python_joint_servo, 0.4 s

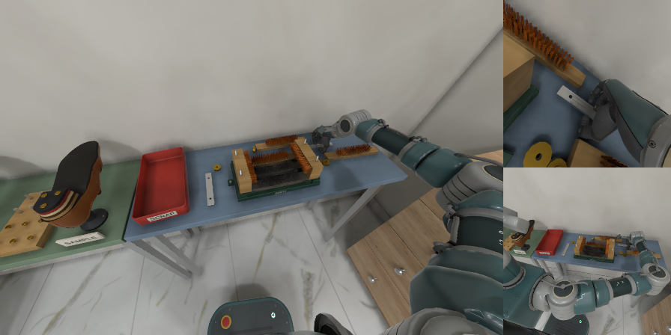R joints 77 59 -85 73 80 -45 9, 662 -365 795, 0 0 -100, 99 13 0, 16, tips 17 25 106, 18 68 106, 6 43 73, -10 40 64, -21 39 58. Torso joints 579. Base. Camera 131 -13 1299, 66 -7 -75, -11 -99 0
arm.servo_j([1.347, 1.034, -1.491, 1.278, 1.389, -0.790, 0.164])
arm.gripper.move(0.016)
arm.move_thumb(0.017, 0.025, 0.106)
arm.move_index(0.018, 0.068, 0.106)
arm.move_middle(0.006, 0.043, 0.073)
arm.move_ring(-0.010, 0.040, 0.064)
arm.move_little(-0.021, 0.039, 0.058)
torso.move(0.579)
base.move(0.000, 0.000, 0.000)

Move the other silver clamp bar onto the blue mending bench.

arm.servo_j([1.394, 1.048, -1.467, 1.302, 1.394, -0.861, 0.163])
arm.gripper.move(0.017)
arm.move_thumb(0.017, 0.024, 0.107)
arm.move_index(0.017, 0.070, 0.108)
arm.move_middle(0.006, 0.043, 0.074)
arm.move_ring(-0.010, 0.041, 0.065)
